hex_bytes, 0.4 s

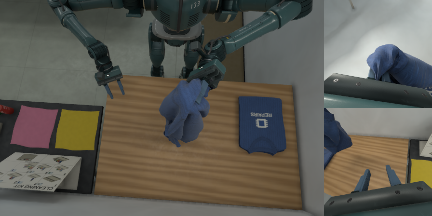R -218 867 261, 25 70 -67, -93 -1 -36, 45. L 87 520 139, -39 -31 -87, -57 82 -3, 6. Base. Camera 2018, -1 98 22, 100 1 0

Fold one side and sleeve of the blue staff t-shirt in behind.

800800800800800800986794B646E6800804805F34800800800
